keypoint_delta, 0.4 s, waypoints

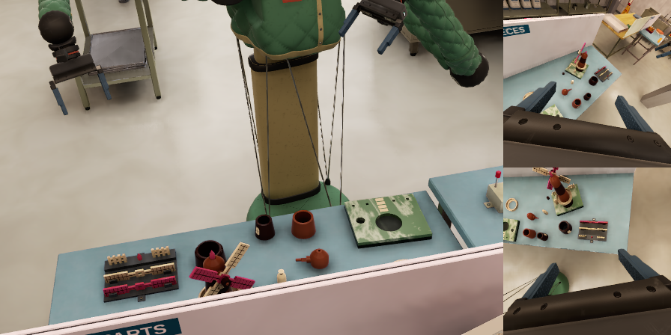R -512 781 1333, 24 89 -38, -89 4 -46, 110. L 228 673 1365, -62 58 -54, -72 -13 68, 110. Base. Camera 1269, -5 61 79, 100 8 0

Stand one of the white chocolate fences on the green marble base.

R509644446454506472515501528 L500500501
